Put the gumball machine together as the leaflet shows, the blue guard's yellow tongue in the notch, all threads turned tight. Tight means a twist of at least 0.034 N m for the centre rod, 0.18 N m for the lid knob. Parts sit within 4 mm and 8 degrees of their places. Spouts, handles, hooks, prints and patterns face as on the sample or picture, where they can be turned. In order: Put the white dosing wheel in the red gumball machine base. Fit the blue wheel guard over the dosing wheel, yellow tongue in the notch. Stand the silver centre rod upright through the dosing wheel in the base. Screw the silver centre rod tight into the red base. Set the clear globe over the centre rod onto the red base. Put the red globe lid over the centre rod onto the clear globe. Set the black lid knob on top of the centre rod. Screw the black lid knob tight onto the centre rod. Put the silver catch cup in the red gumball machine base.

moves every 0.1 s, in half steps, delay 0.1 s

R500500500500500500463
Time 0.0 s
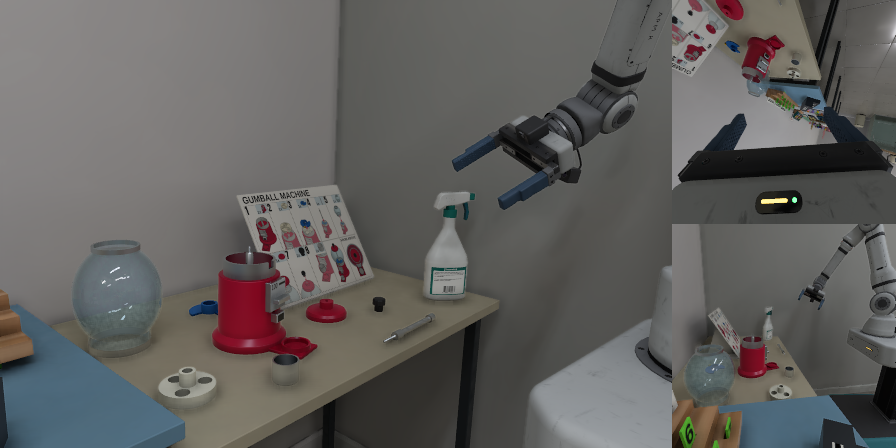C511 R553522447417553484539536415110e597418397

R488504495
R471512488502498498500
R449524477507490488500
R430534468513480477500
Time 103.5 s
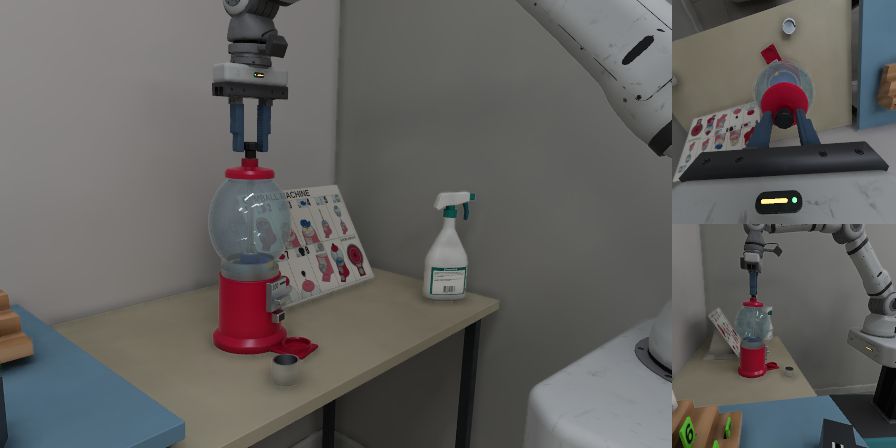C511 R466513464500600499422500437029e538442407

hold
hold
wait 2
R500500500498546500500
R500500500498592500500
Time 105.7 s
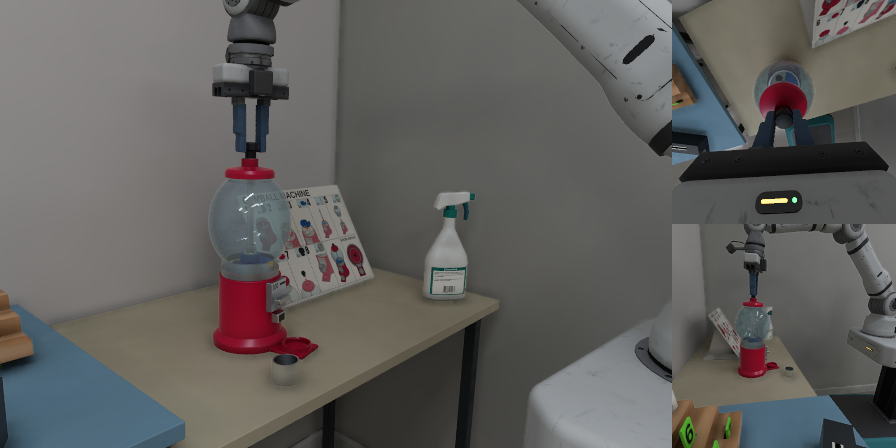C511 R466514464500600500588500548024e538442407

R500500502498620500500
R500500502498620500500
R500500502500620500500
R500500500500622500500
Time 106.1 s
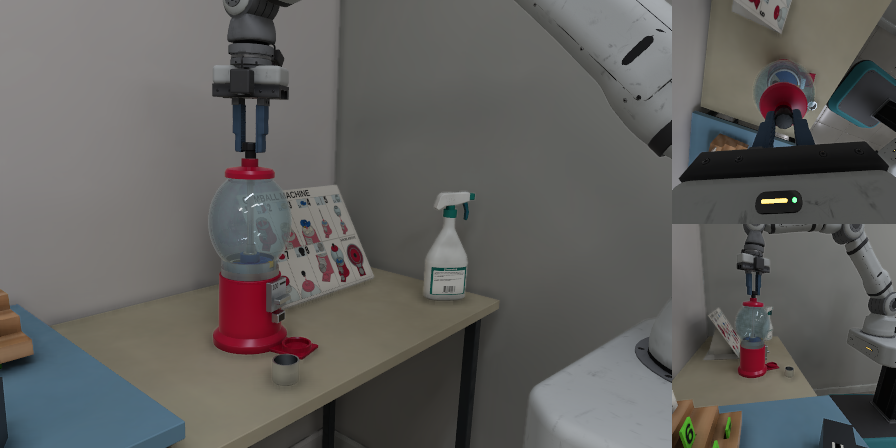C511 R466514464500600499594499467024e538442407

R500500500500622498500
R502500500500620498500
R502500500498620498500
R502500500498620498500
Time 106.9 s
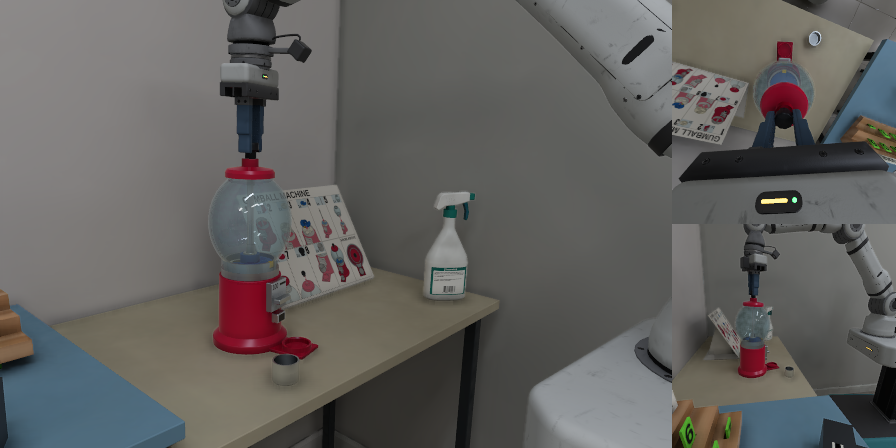C511 R466514464500600499461500408027e538442407

hold
R498500500500492500500
R500500500500458500500
R500500498500420500500
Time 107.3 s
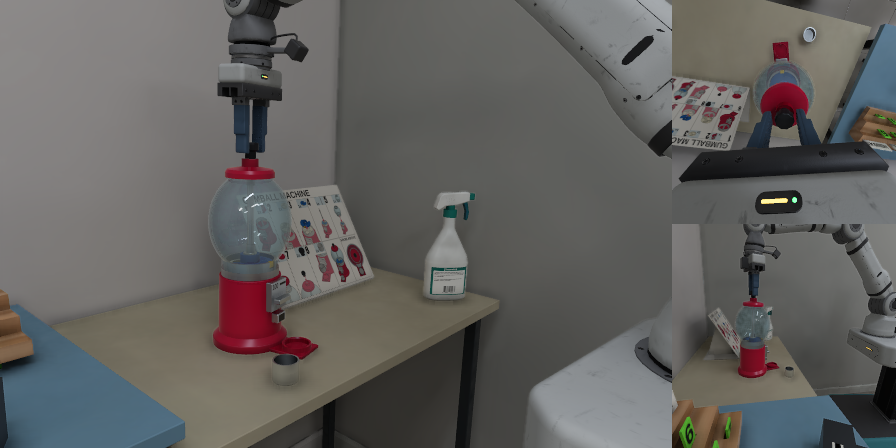C511 R466514464500600499459499409034e538442407

R500500498500398500500
R500500500500394502500
R500498500500394502500
R502498500502394502500
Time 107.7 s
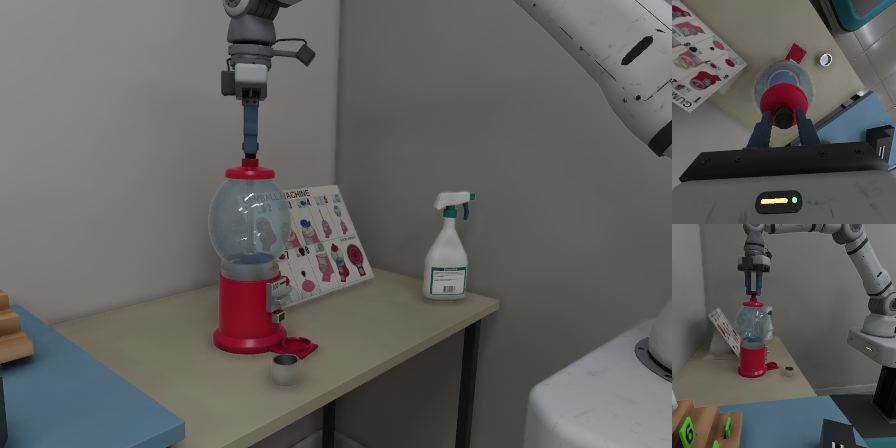C511 R466514464500600499527499404034e538442407

R500498498502394502500
R500500500500394500500
R500500500500394500500
R500500500500394500500
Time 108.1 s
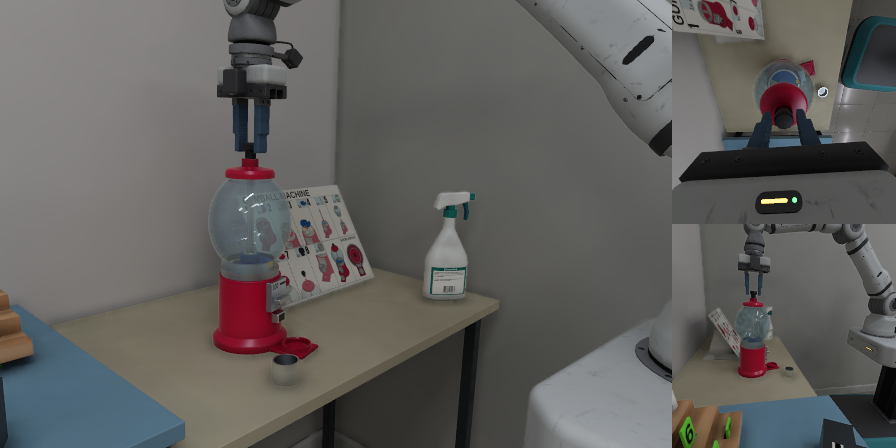C511 R466514464500600499585499447034e538442407

R502498498502394502500
R500500500502392502500
R500500500500392502500
R500500500500394500500
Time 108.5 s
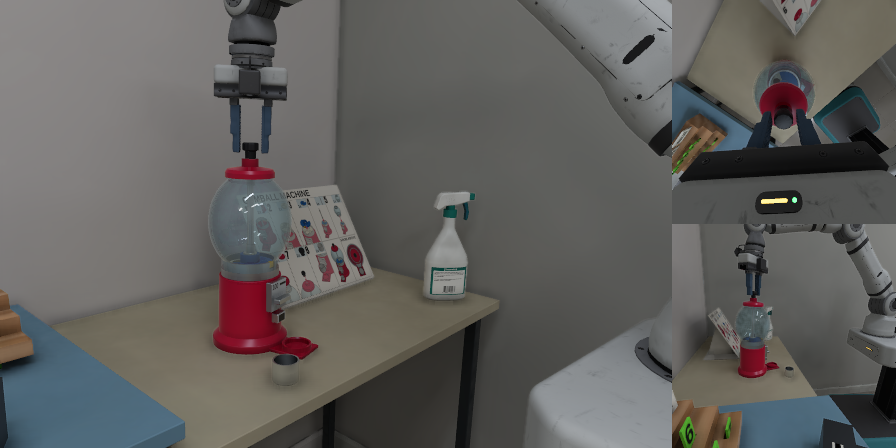C511 R466514464500600499598500518034e539441407

R500498500500394500500
R500500500502400500500
R500500500500434500500
hold
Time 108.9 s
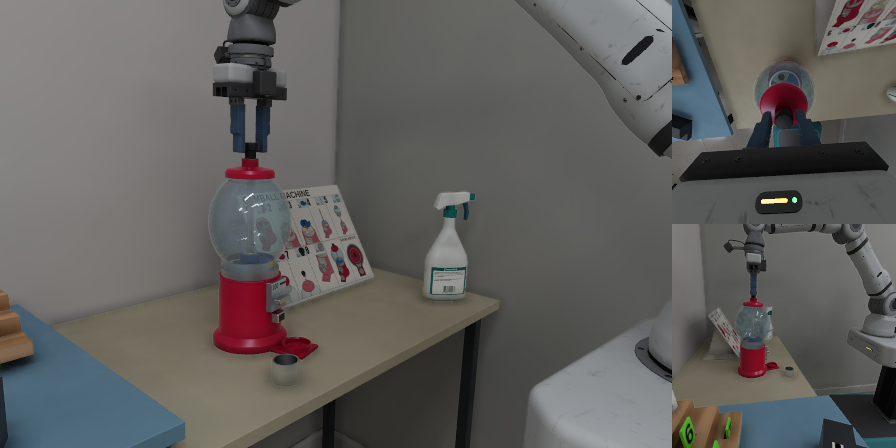C511 R466514464500600499563500577034e538442407

R500498500500496500500
R500500500500500500479
hold
hold
hold
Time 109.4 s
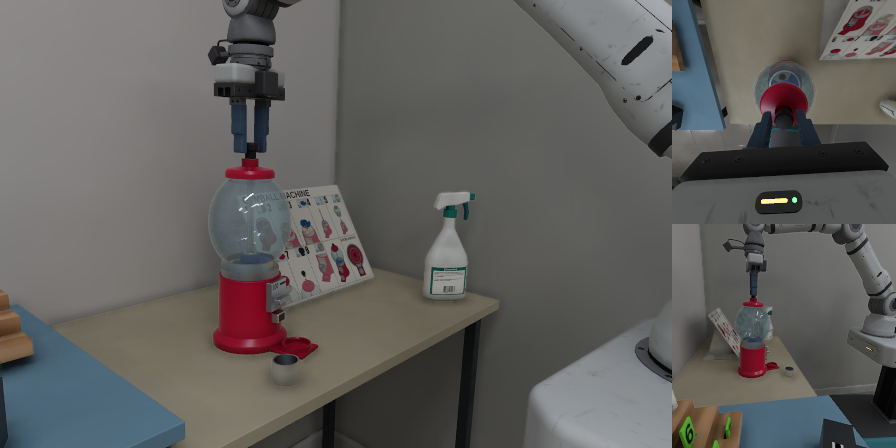C511 R466514464500600499559501581030e538442407

hold
hold
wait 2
R502502500500544500500
R502506500500586500500
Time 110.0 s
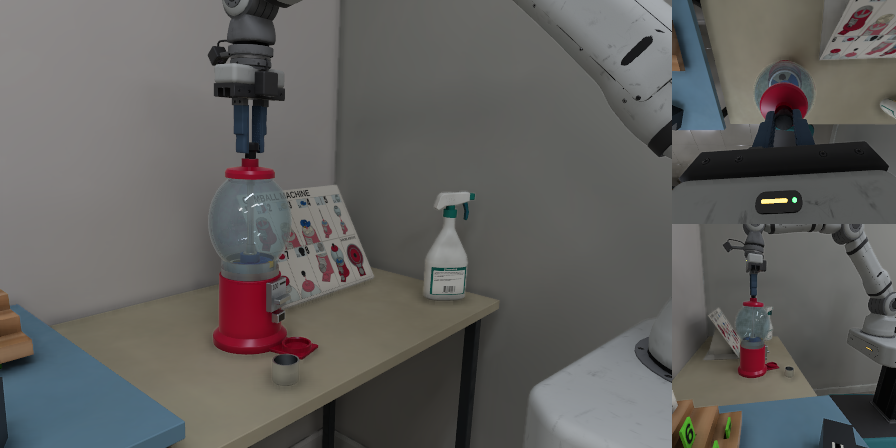C511 R466514464500600499559501580024e538442407

R500508500500610500500
R502512500498612498500
R500512498498612498500
R500512500498608498500
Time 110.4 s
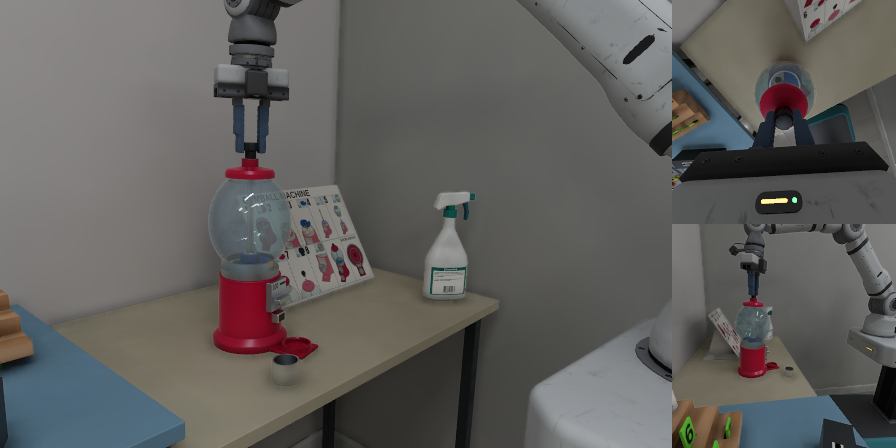C511 R466514464500600499596500527024e538442407

R500512500498584498500
R500512500498554498500
R500512500500530500500
R500512500500518500500
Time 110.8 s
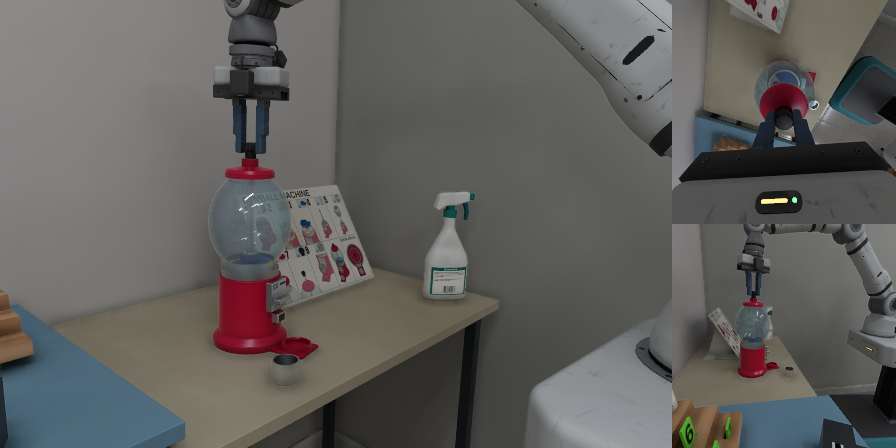C511 R466514464500600499595500470024e538442407

R500512500500514500500
R500512500500514500500
R500512500500514500500
R500512500500512498500
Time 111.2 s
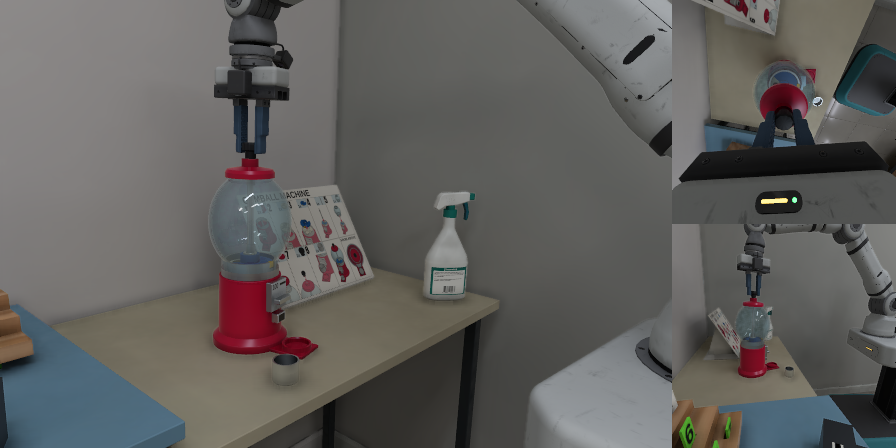C511 R466514464500600499592500460024e539442407

R500512500498512498500
R500512498498512500500
R500512498498512500500
R500512500500512500500
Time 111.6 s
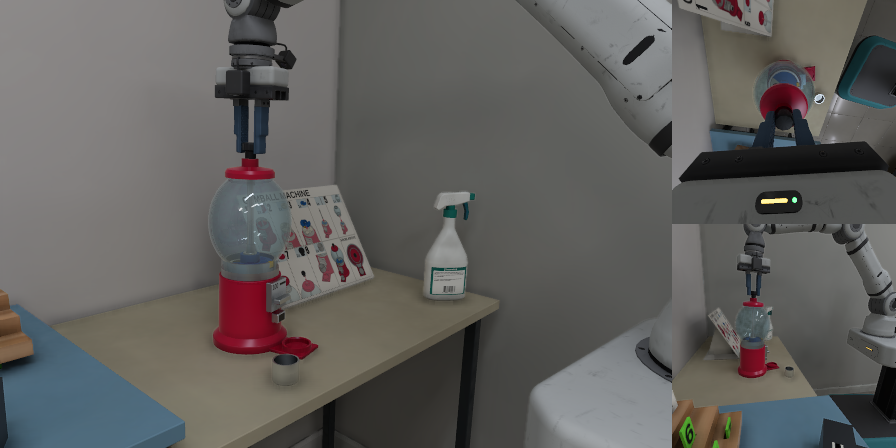C511 R466514464500600499588500453024e538442407

R500512500500514498500
R500512500500514498500
R500512500498522498500
R500512500498528500500
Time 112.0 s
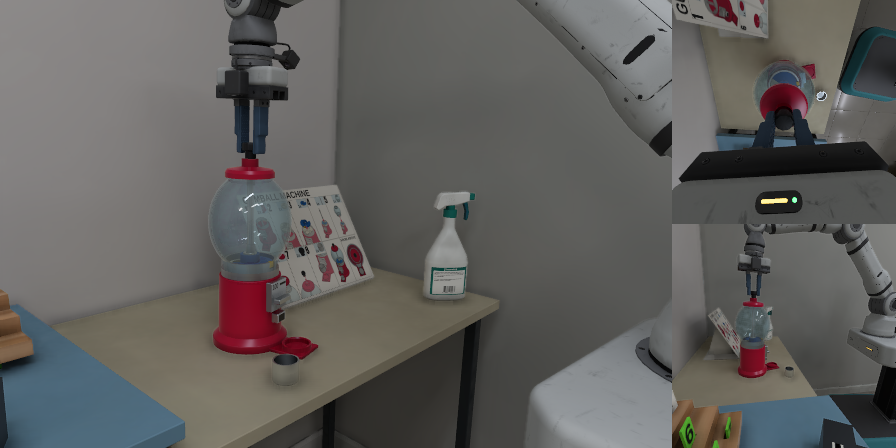C511 R466514464500600499584500445024e538442407

R500512500500526500500
R500512500500518500500
R498512500500514498500
R498512500498514498500
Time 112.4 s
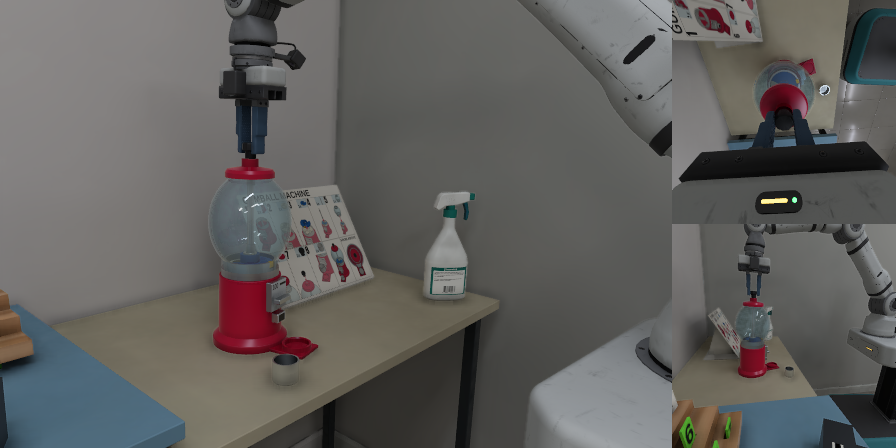C511 R466514464500600499574500433024e539442407

R500512500498512498500
R500512500498512500500
R500512500498512500500
R500500500500500500500
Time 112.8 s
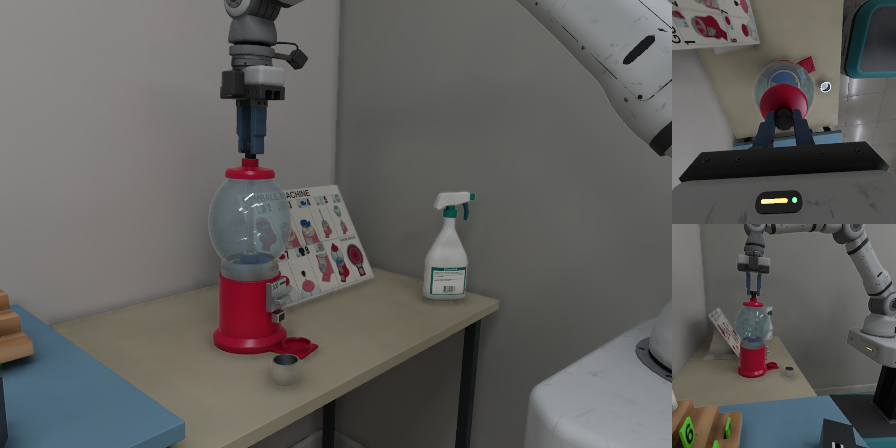C511 R466514464500600499569500428024e538442407

hold
hold
hold
hold
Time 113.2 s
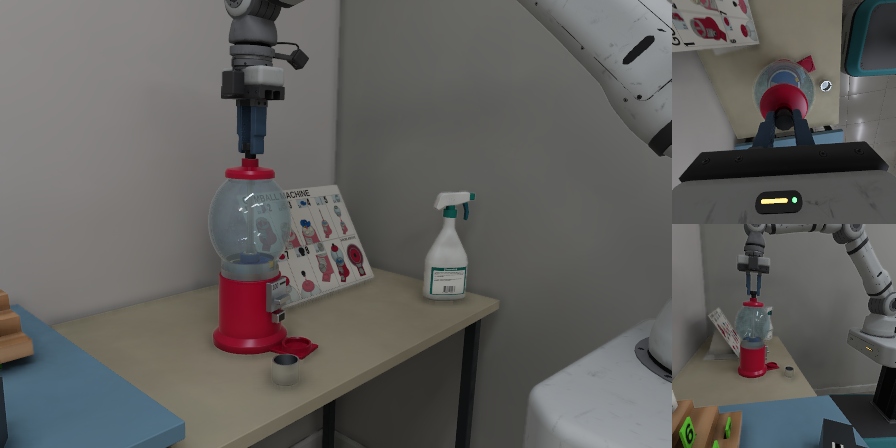C511 R466514464500600499568500427024e539442407

R500500500500498500517
hold
hold
hold
R500500500
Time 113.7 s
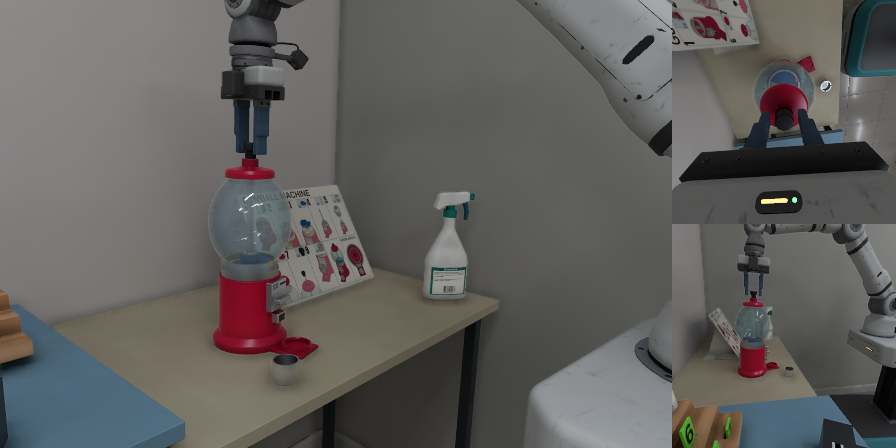C511 R466514464500600499569500428041e539442407

hold
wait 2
R500478500
R502458498500498500540
R507442490502488506540
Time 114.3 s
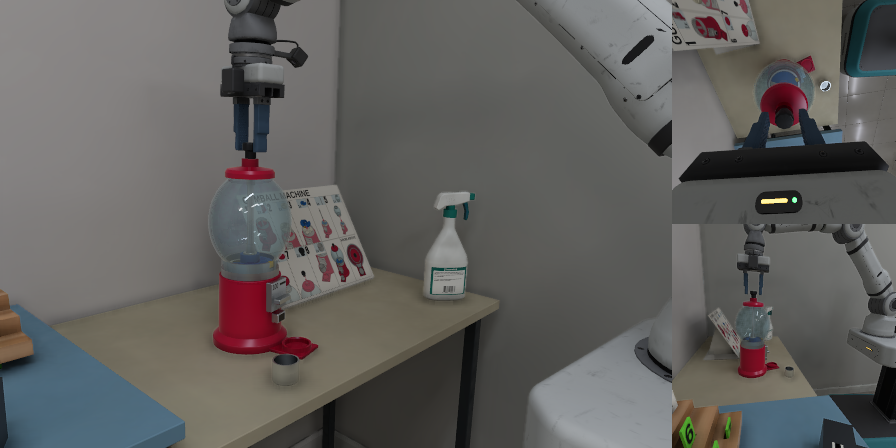C511 R466512464500600499569500428041e539442407

R513444481503474512540
R522462471507458520539
R526490465509446524500
R526512461513440525500
